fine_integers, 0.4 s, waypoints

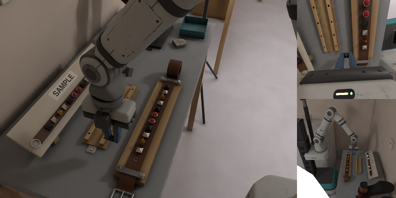R 508 -128 70, 1 0 -100, -100 10 -1, 15. Camera 329 241 586, 17 -70 -70, -97 -24 1
50790,-12814,6951,-21073,23192,-166,1476

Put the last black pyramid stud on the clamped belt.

44757,-10815,5373,-21087,23200,-107,0
